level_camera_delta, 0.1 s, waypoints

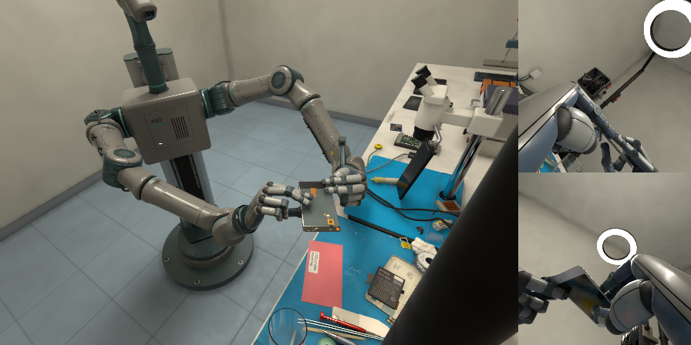R 65 380 359, 93 -8 -36, -8 -100 2, 11, tips 15 35 122, 24 61 123, 6 61 123, -9 31 79, -18 33 70. L 114 372 403, -83 -27 -48, -55 34 76, 0, tips -1 -53 116, 19 -37 114, 8 -57 125, -8 -29 64, -17 -31 56. Camera 582, -4 63 77, 100 7 0

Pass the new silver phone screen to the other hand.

R500500500500500500498t500502499i500499500m500499500r500500499l501500501 L500500500t520473483i498505497m496525486r500500499l501500501
